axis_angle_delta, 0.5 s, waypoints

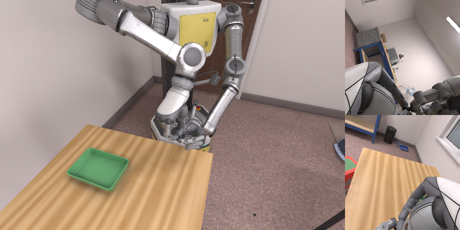R 675 -374 871, 13 10 -99, 36 -93 -5, 0, tips 19 44 122, 20 60 125, 7 49 68, -11 46 60. L 676 -367 855, 25 -89 38, -96 -27 -1, 0, tips 17 -38 134, 18 -61 134, 7 -49 68, -11 -47 60. Camera 1016 -536 1273, -70 30 -64, 40 92 -1

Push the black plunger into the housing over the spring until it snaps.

right position: 0.0 -0.1 0.3; rotation: 0.09 0.98 -0.17 0.2; thumb: 0.0 0.6 -0.2; index: 0.1 -0.9 -0.4; middle: 0.0 0.0 0.0; ring: 0.0 0.0 0.1
left position: 0.0 0.0 0.0; gripper: 0.0; thumb: 0.1 -3.6 -1.7; index: 0.6 3.3 -1.9; middle: 0.0 0.0 0.0; ring: 0.0 0.1 0.0
